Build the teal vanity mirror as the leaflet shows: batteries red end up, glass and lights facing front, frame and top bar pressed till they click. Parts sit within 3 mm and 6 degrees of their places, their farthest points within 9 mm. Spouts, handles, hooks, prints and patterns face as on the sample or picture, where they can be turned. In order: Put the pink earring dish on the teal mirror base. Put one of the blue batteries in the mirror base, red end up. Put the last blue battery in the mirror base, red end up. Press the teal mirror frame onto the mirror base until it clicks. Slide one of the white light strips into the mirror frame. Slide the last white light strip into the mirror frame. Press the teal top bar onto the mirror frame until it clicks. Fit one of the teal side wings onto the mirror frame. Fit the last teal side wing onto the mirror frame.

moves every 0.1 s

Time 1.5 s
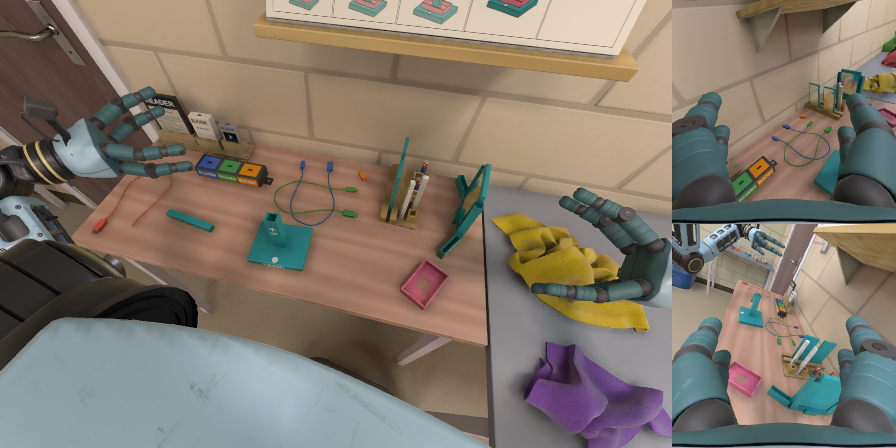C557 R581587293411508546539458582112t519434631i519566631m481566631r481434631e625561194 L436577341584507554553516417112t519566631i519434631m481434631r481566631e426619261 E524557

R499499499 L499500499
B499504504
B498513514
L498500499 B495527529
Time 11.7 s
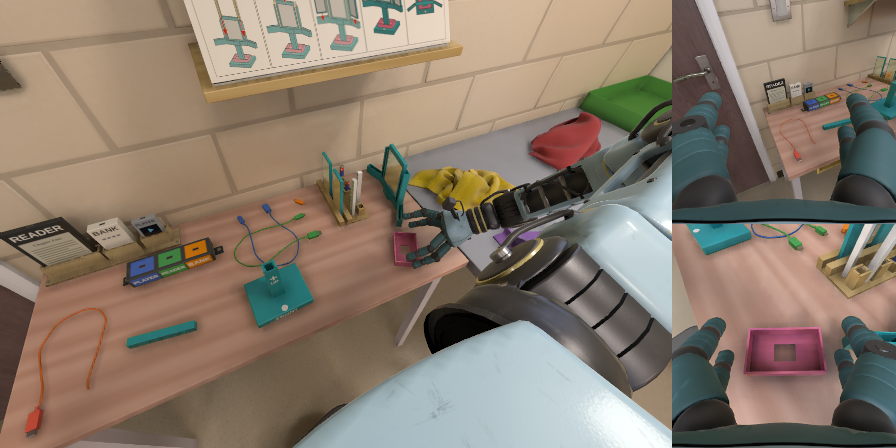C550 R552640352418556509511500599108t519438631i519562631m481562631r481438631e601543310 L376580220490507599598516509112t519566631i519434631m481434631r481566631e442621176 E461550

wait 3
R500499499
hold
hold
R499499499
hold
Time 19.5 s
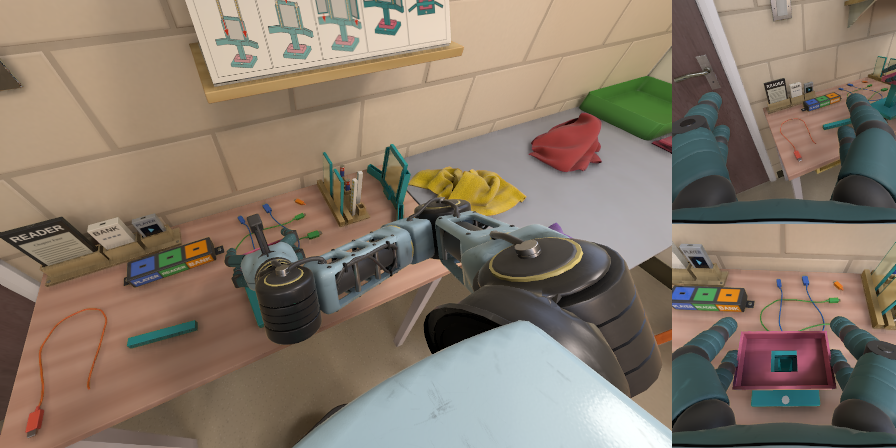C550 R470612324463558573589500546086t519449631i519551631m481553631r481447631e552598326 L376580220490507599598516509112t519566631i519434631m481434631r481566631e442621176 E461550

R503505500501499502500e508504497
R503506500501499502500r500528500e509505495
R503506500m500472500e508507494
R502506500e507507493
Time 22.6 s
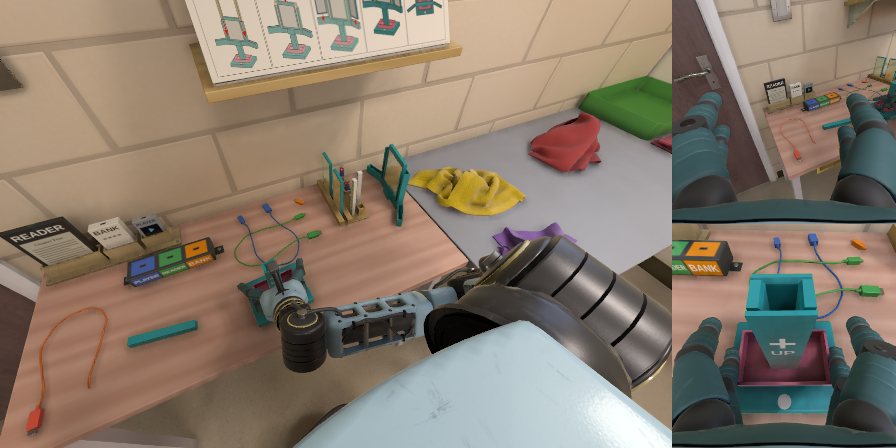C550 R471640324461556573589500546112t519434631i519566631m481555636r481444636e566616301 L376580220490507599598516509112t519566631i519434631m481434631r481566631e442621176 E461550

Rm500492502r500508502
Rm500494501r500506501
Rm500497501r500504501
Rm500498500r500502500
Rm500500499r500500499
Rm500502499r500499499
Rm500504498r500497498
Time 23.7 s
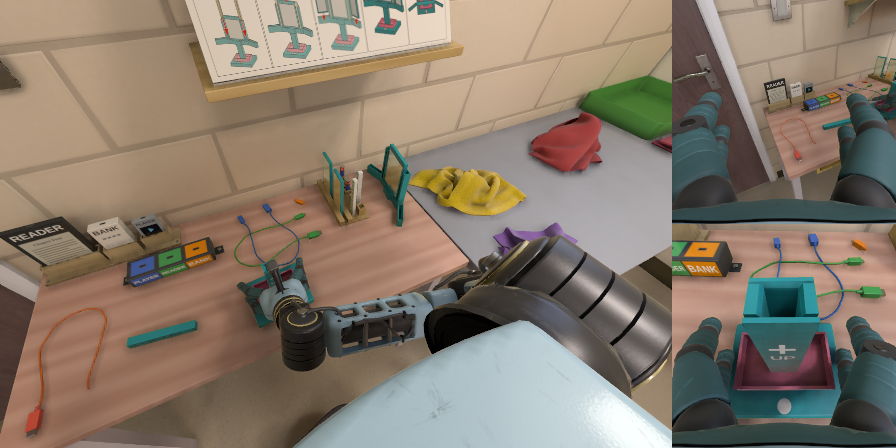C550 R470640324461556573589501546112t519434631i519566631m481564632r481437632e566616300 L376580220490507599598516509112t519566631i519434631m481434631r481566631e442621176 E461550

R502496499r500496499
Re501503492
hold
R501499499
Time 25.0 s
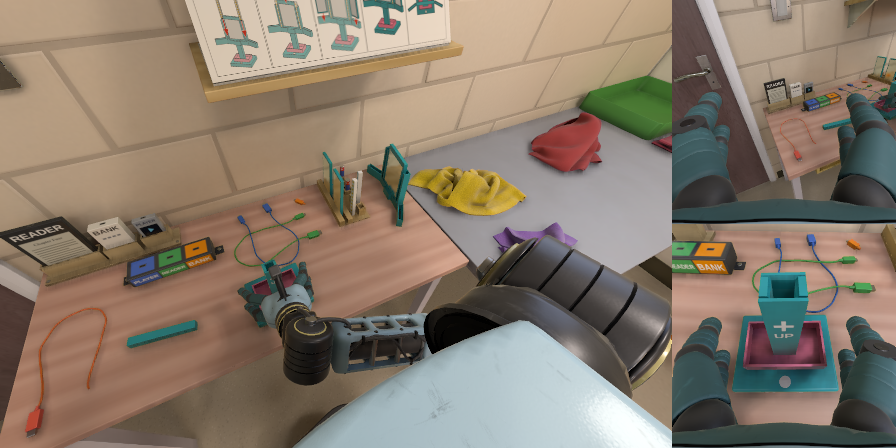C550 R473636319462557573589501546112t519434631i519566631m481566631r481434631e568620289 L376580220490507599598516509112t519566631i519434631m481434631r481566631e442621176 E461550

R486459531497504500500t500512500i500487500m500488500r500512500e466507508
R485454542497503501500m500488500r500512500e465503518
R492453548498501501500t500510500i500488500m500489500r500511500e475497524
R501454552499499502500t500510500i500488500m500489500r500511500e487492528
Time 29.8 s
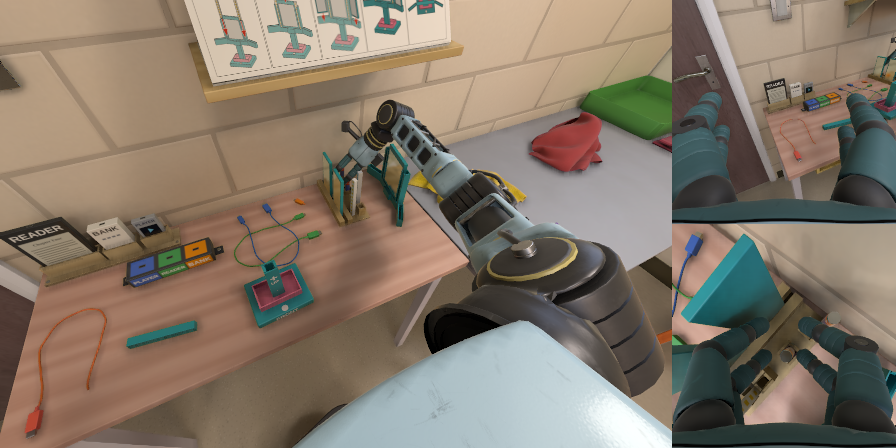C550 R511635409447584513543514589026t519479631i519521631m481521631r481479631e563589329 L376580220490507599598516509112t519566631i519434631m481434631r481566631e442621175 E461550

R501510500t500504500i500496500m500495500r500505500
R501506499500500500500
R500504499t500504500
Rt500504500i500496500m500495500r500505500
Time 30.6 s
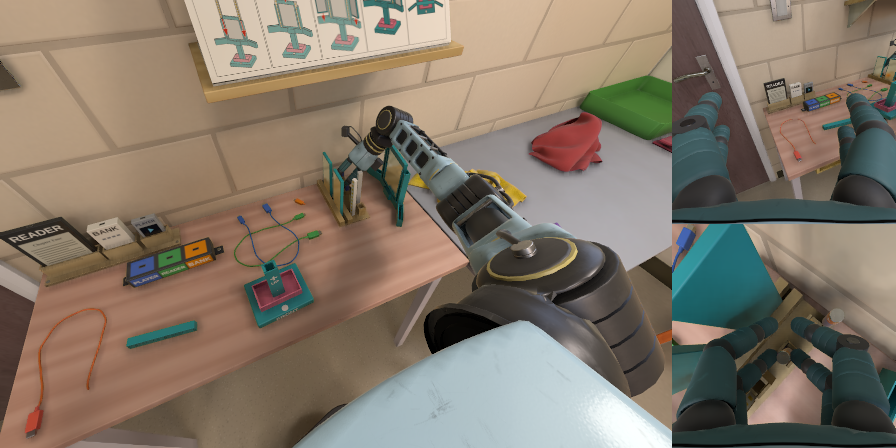C550 R511638409447584513544514589010t519488631i519514631m481514631r481486631e562590329 L376580220490507599598516509112t519566631i519434631m481434631r481566631e442621175 E461550

R501498499t500504501m500501500
R501494499t500505500i500496500
R501490499t500506500i500495500
R500485499i500494500r500501500
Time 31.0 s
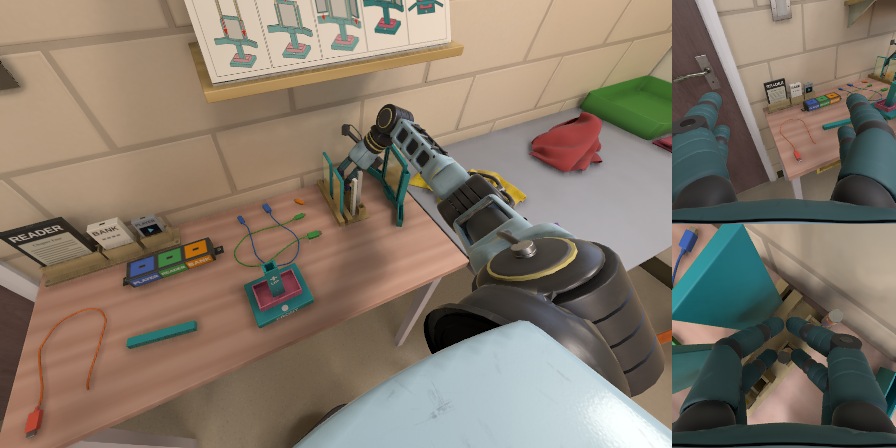C550 R511637409447584513544514589001t519493631i519510631m481515632r481485631e563590329 L376580220490507599598516509112t519566631i519434631m481434631r481566631e442621175 E461550

R500483499t500503500i500495500
R500485499t500503498i500496498m500494498r500505498
Rt500505498i500494497m500492498r500507498
hold
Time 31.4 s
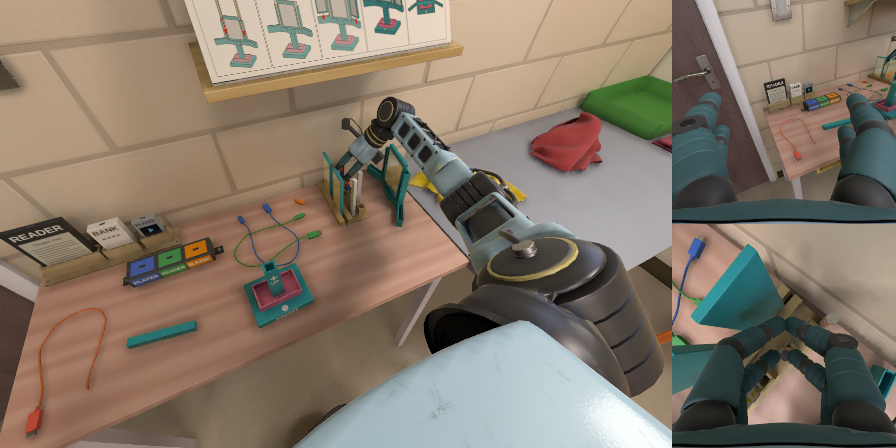C550 R511633409447584513544514589000t519495631i519507631m481510630r481489630e564589329 L376580220490507599598516509112t519566631i519434631m481434631r481566631e442621175 E461550

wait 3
Rt500502499i500496498m500501500
Rt500494499i500504499m500506501r500495501
Rt500486500i500511500m500512502r500489502
Rt500484500i500514500m500513501r500487501
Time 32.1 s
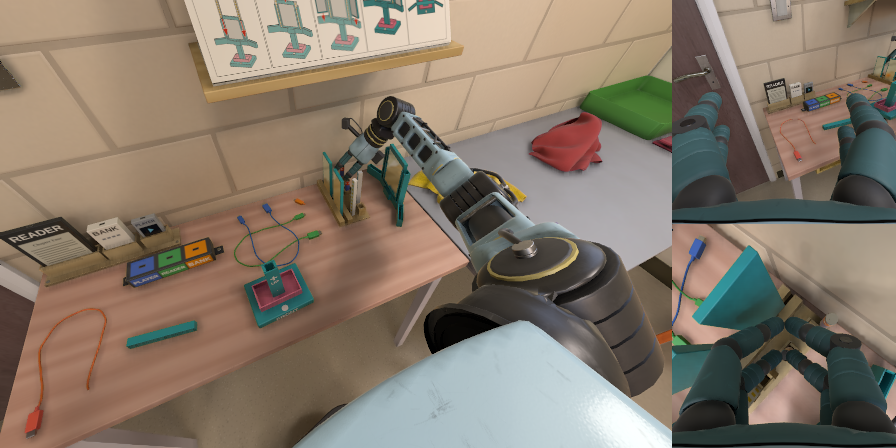C550 R511632409447584513544514589004t519490631i519510631m481512630r481489630e564589329 L376580220490507599598516509112t519566631i519434631m481434631r481566631e442621175 E461550

hold
Rt500495500i500506500m500505500r500495500
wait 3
R501498499
hold
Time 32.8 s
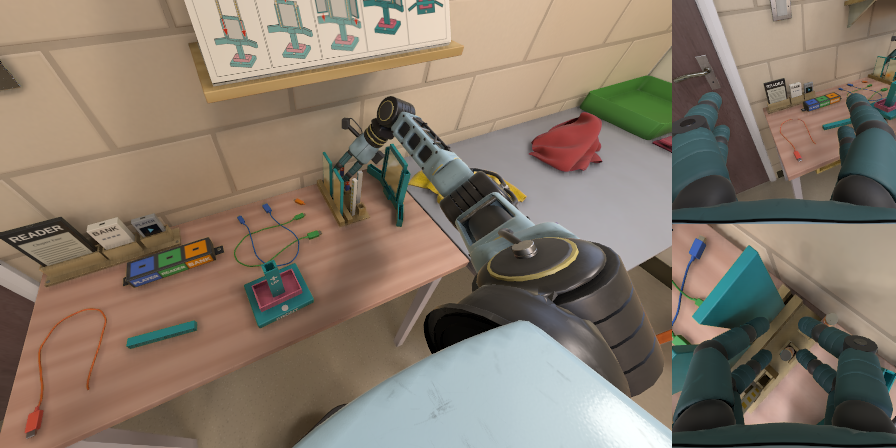C550 R511632409447584513544514589026t519479631i519521631m481521631r481479631e564589329 L376580220490507599598516509112t519566631i519434631m481434631r481566631e442621175 E461550

hold
R500498499
hold
R500499499
hold
R500500498
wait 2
R501499499
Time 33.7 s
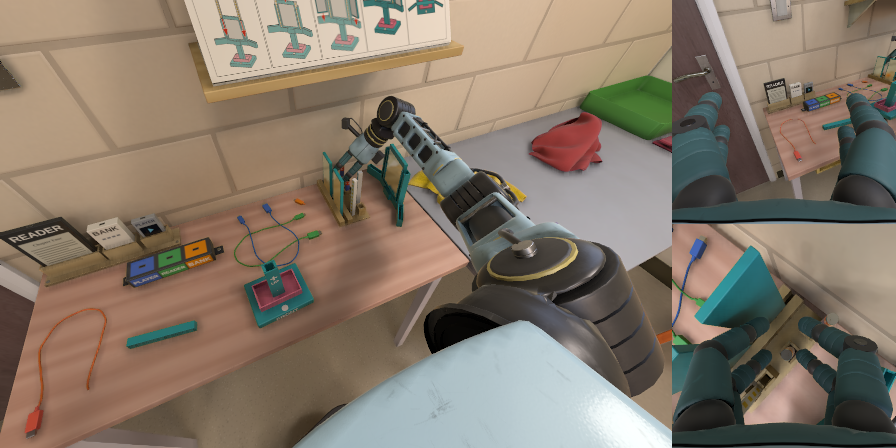C550 R511632409447584513544514589026t519479631i519521631m481521631r481479631e564589329 L376580220490507599598516509112t519566631i519434631m481434631r481566631e442621175 E461550

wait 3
R500503499
R500507499
R500511499
R500513499
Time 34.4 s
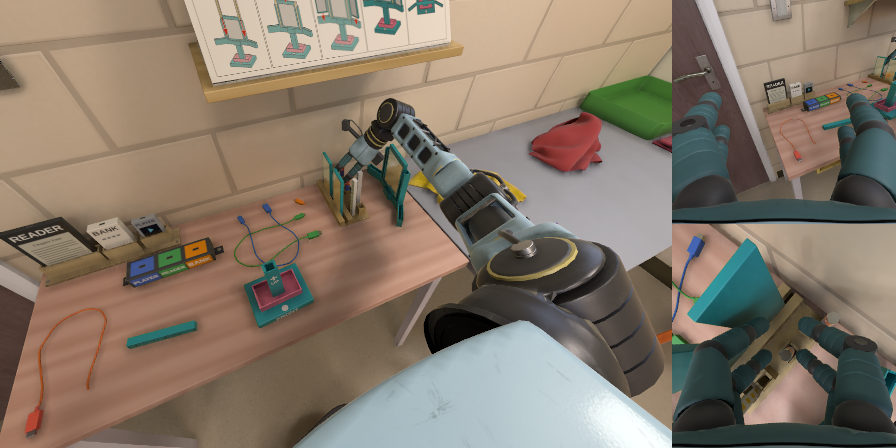C550 R511634409447584513543514589026t519479631i519521631m481521631r481479631e564589329 L376580220490507599598516509112t519566631i519434631m481434631r481566631e442621175 E461550

R500512499
R501509499t500505500i500495500m500495500r500504500
R501506499
Rt500506500i500495500r500504500
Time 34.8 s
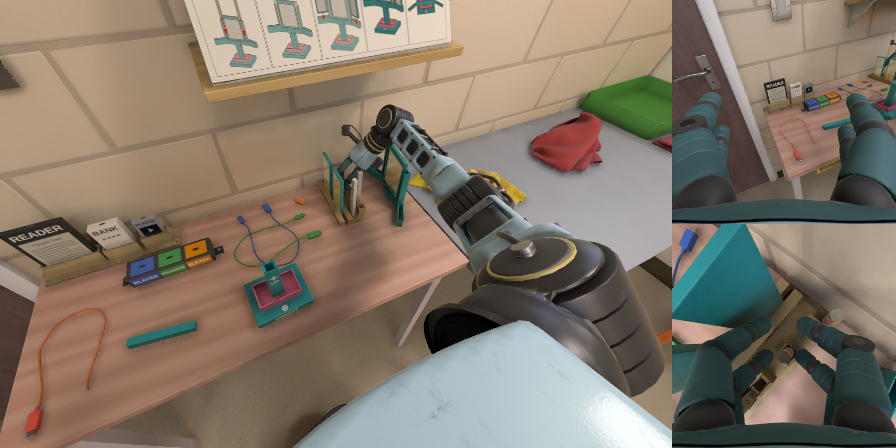C550 R511637409447584513543514589020t519482631i519518631m481518631r481482631e563590329 L376580220490507599598516509112t519566631i519434631m481434631r481566631e442621175 E461550

R500502499t500506500i500495500m500495500r500504500
Rt500506500i500495500m500495500r500504500
Rt500506500i500495500m500495500r500504500
Rt500506500i500495500m500495500r500504500
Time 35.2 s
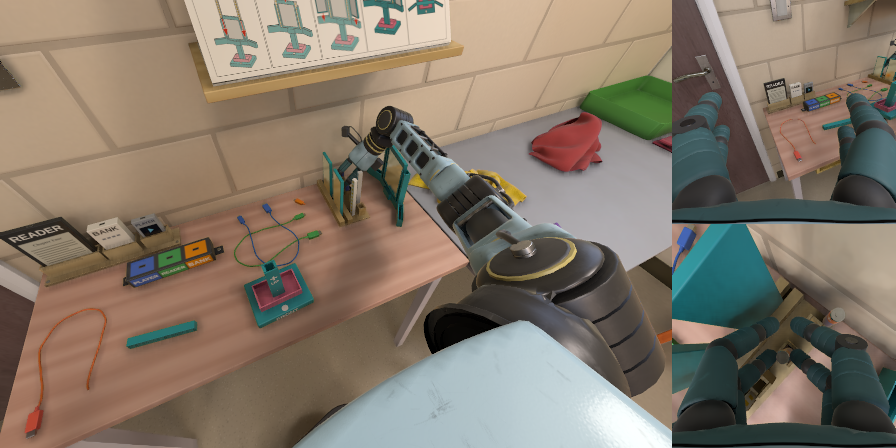C550 R511638409447584513544514589009t519488631i519514631m481514631r481485631e563590329 L376580220490507599598516509112t519566631i519434631m481434631r481566631e442621175 E461550

Rt500506500i500495500m500501500r500499500
R500499499t500505500i500495500m500501500r500499500
R500495499i500495500
R500490499i500497500m500498500r500501500
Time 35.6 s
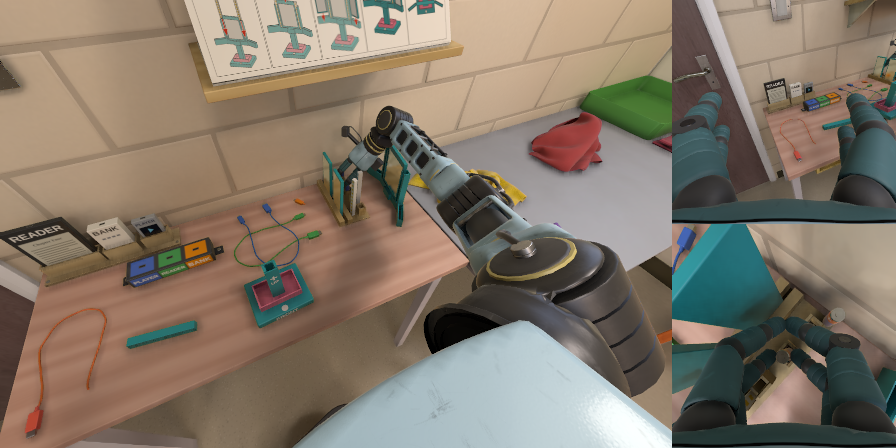C550 R511638409447584513544514589000t519494632i519509631m481514632r481484631e563590329 L376580220490507599598516509112t519566631i519434631m481434631r481566631e442621175 E461550

R501484499t500504498i500495498m500493498r500507498
R501482499t500505498i500495497m500492498
R501485499
hold
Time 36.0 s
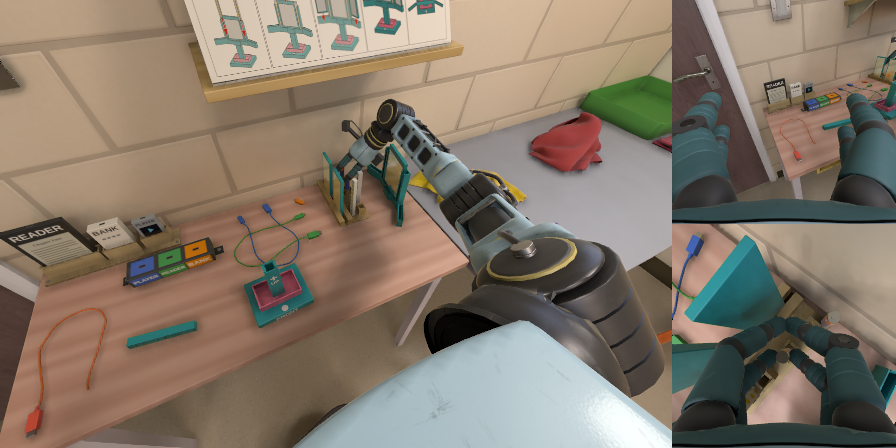C550 R511633409447584513544514589000t519496631i519508631m481512632r481486631e564589329 L376580220490507599598516509112t519566631i519434631m481434631r481566631e442621175 E461550

hold
hold
hold
R500493499501502501500
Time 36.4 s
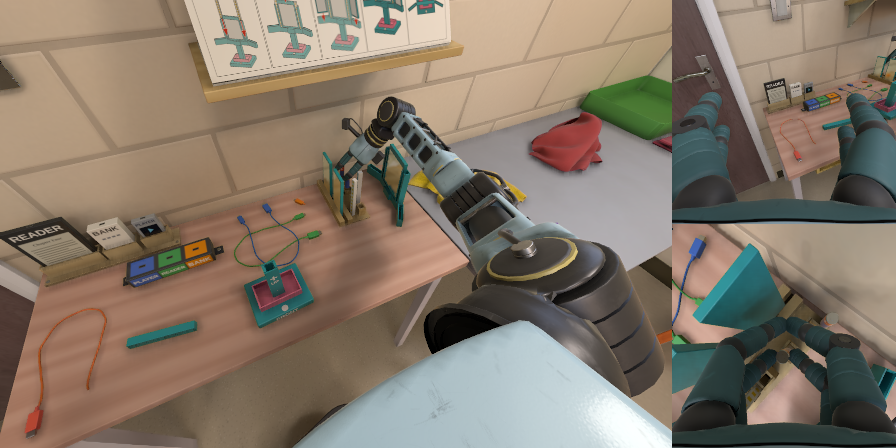C550 R511632409447584513544514589000t519496631i519508631m481512632r481486631e564589329 L376580220490507599598516509112t519566631i519434631m481434631r481566631e442621175 E461550

R501486498502504503500t500503498i500495498
R502476498503507506500t500502498
R503469496505508508500
R504461494507510512500e534501485
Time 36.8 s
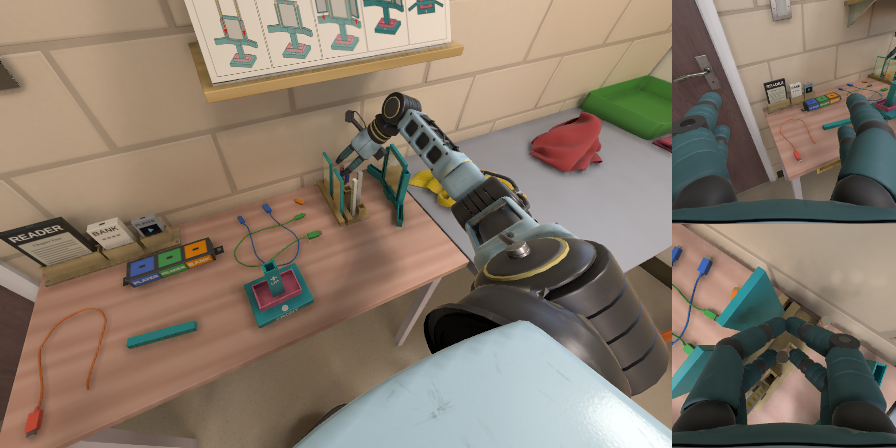C550 R511627409445581518548513587000t519495631i519508631m481512632r481486631e568590327 L376580220490507599598516509112t519566631i519434631m481434631r481566631e442621175 E461550

R506456488509511514500i500496498
R507451479510511516500
R508448467510509516500
R505450455509505513500
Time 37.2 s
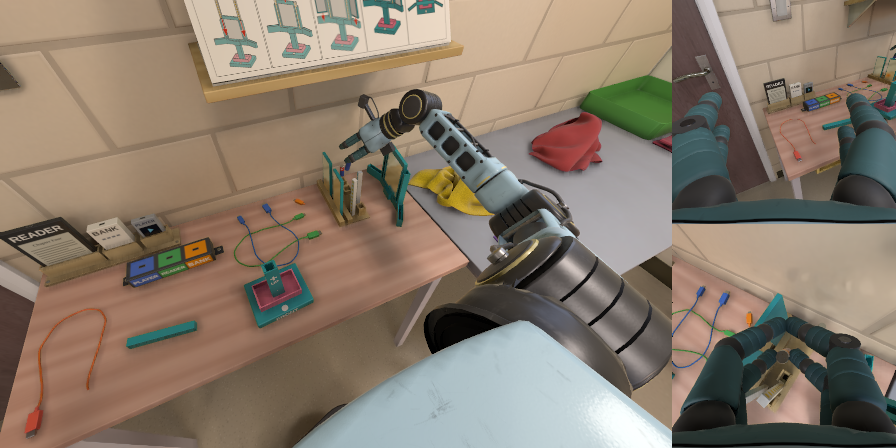C550 R513611403435568535557513581000t519495630i519508631m481512632r481486631e582590319 L376579220490507599598516509112t519566631i519434631m481434631r481566631e442621175 E461550

R500454446506501509500
R492463440502498504500
R484471436499496499500t500502499
R477481435496495495500
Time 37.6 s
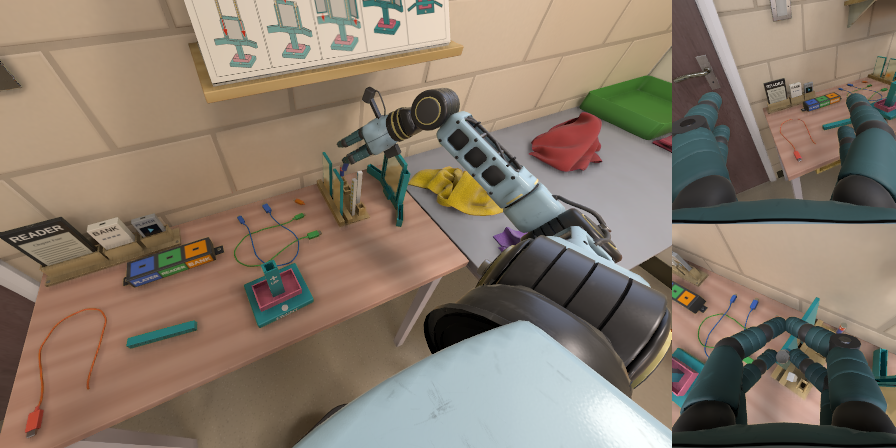C550 R510599385432564536556512582000t519495630i519508631m481512632r481486631e592591310 L376580220490507599598516509112t519566631i519434631m481434631r481566631e442621176 E461550

R471489435495494493500
R465496437494494492500
R462501438494494491500
R459504440494494491500
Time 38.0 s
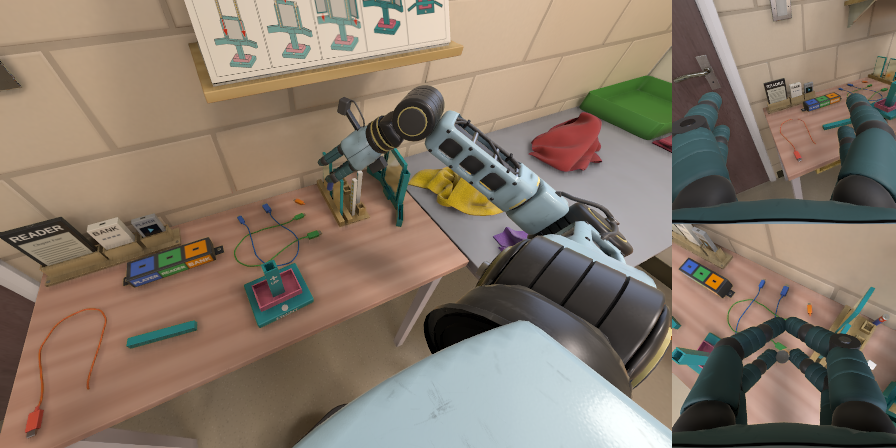C550 R499598366436571529552512585000t519495630i519508630m481512632r481486631e594588310 L376580220490507599598516509112t519566631i519434631m481434631r481566631e442621176 E461550

R457506441494494492500
R457509442495495492500
R458510443495495493500e475494527
R460510444496495494500
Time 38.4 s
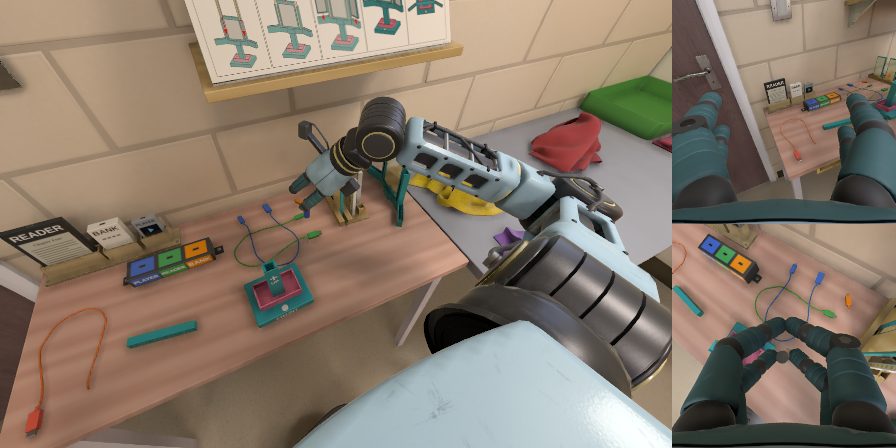C550 R486601348441578522549512587000t519495630i519508630m481512632r481486631e590581318 L376580220489507599598516509112t519566631i519434631m481434631r481566631e442621176 E461550

R460508446497495495500
R463507449498496496500
R467506454498496496500i500497498
R473505460498497497500t500502499
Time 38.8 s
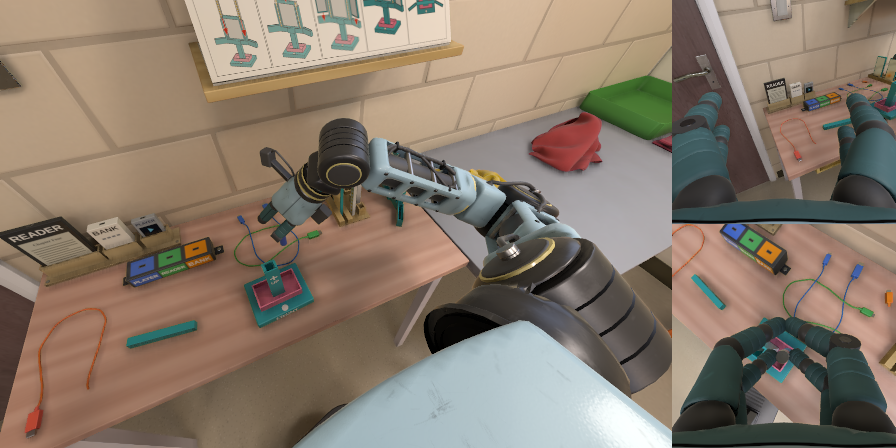C550 R476603334444581518546512588000t519495630i519508630m481512632r481486631e577589324 L376579220489507599598516509112t519566631i519434631m481434631r481566631e442621175 E461550

R478504467499497497500
R483504474499497498500i500497499
R488504481499497498500
R493503488
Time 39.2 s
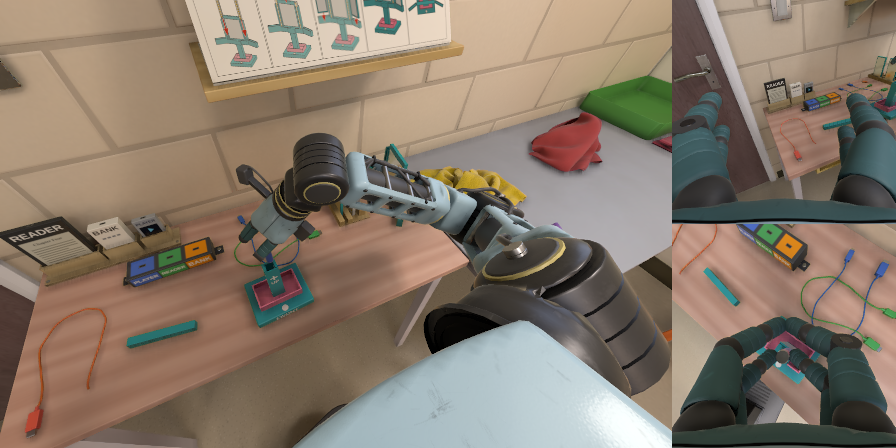C550 R469605325446583515543512589000t519495630i519508630m481512632r481486631e567594325 L376580220490507599598516509112t519566631i519434631m481434631r481566631e442621176 E461550

hold
hold
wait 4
R502500500
hold
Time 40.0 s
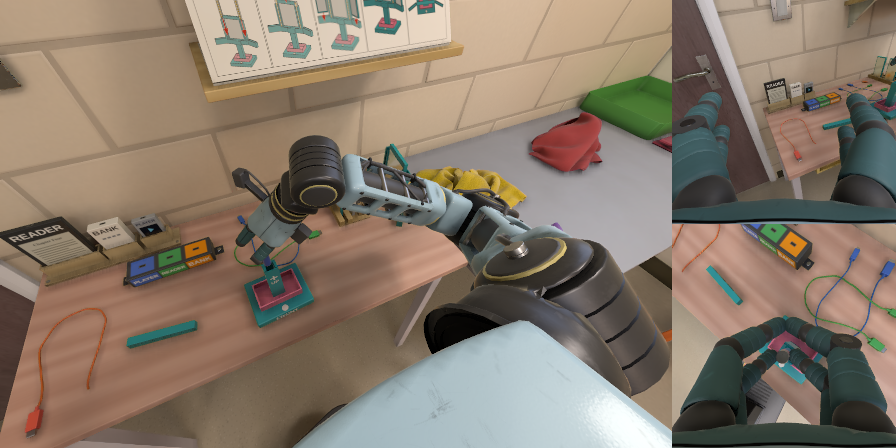C550 R469605324446583514543512590000t519495630i519508630m481512632r481486631e565594325 L376580220490507599598516509112t519566631i519434631m481434631r481566631e442621176 E461550

hold
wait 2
R501500500
R501501499
R501503499
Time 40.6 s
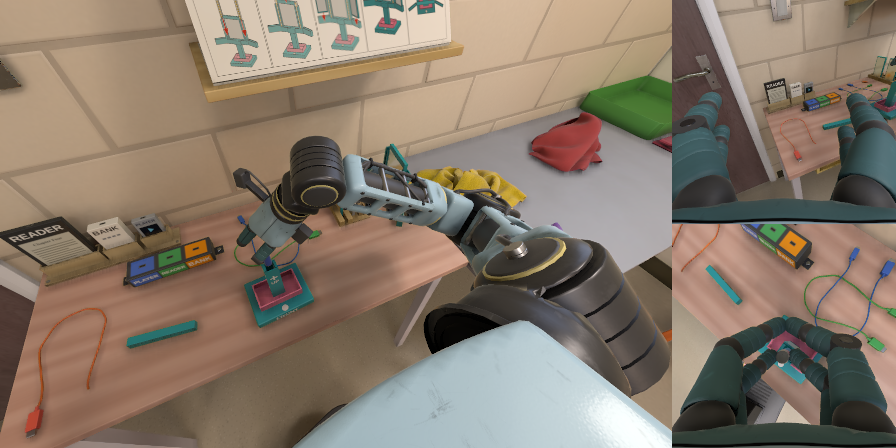C550 R469606324446583514543512590000t519495630i519508630m481512632r481486631e566594325 L376580220490507599598516509112t519566631i519434631m481434631r481566631e442621176 E461550

R501503499500500499500
R501504499
R501505499
R501506499
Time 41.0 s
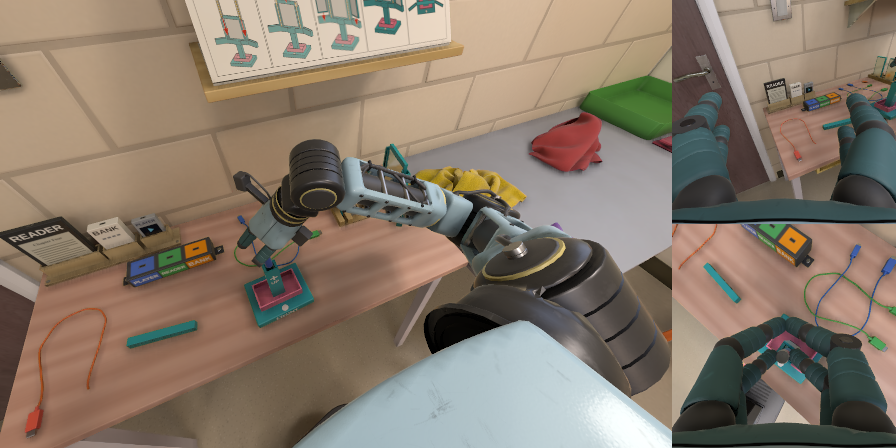C550 R469607324447584514543512590000t519495630i519508630m481512632r481486631e566595325 L376580220490507599598516509112t519566631i519434631m481434631r481566631e442621176 E461550

R501507499
R501507499
R502507499
R502507499
